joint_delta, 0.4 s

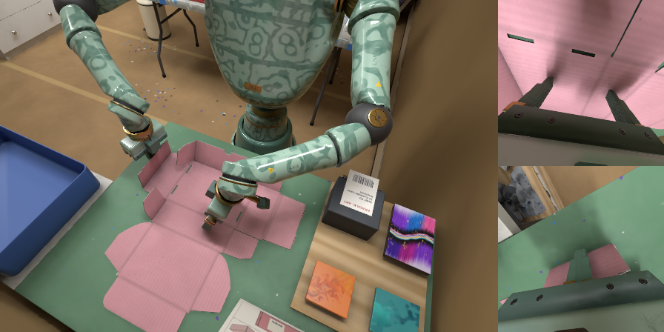R joints 88 35 -110 95 103 -78 8, 468 -174 848, 0 0 -100, -98 22 0, 0. L joints 66 23 -77 74 100 -80 -21, 525 66 837, 0 -34 -94, 100 0 0, 100. Torso joints 346. Base. Camera 779 269 1474, -53 -23 -81, -42 91 1

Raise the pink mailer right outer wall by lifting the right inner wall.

R481483500478486513496501 L487493498485483517481501 T499 B500500500
